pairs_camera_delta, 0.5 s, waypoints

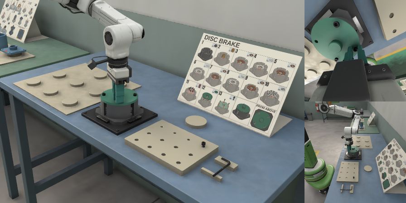R -121 -13 1271, -2 90 43, 41 40 -82, 18. Base. Camera 641, 3 -90 -43

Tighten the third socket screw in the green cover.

position x=+0 y=+1 z=+0 rotation rx=+1.6 ry=-58.2 rz=-27.9 grip=-1 | base forward=+0 left=+0 turn_left=+0.0
